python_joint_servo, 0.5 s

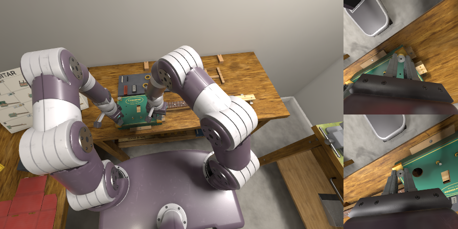R joints -32 30 36 89 0 25 49, 387 12 70, -1 -1 -100, 30 95 -1, 20. L joints 6 22 40 101 0 17 -49, 387 225 70, -1 0 -100, 68 73 -1, 21. Torso joints 800. Base. Camera 6 -8 788, 47 -7 -88, -14 -99 0
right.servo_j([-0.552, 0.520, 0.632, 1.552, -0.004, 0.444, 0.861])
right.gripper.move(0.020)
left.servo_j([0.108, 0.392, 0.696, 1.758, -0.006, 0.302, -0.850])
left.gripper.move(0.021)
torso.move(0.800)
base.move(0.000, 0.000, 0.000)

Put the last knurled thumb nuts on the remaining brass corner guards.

right.servo_j([-0.553, 0.504, 0.645, 1.567, -0.018, 0.428, 2.087])
right.gripper.move(0.000)
left.servo_j([0.109, 0.386, 0.702, 1.768, 0.010, 0.297, -2.083])
left.gripper.move(0.000)
